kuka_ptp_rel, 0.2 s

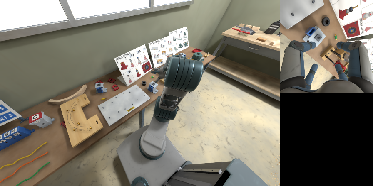R joints 58 -7 -15 139 -14 26 32, 427 -366 1010, 47 -24 -85, 19 -91 37, 93, tips 0 -56 158, 56 0 158, 0 56 158, -56 0 158. Torso joints 586. Base. Head -33 51. Camera 4 121 1552, 53 -34 -78, -54 -84 0

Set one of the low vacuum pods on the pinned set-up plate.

PTP_REL {A1 8.94, A2 -2.35, A3 8.24, A4 0.02, A5 -11.03, A6 -3.01, A7 -1.60}
GRIP(92.1)
